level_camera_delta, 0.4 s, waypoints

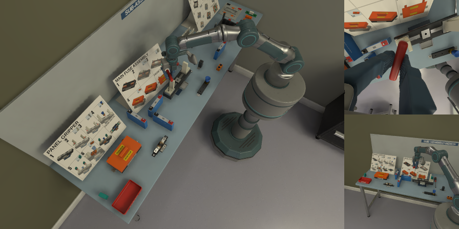R 51 1066 845, 1 100 0, 93 -1 36, 17. Base. Camera 1334, 5 88 47, 100 -6 0

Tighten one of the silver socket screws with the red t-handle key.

R497500503500437500483 B500501500
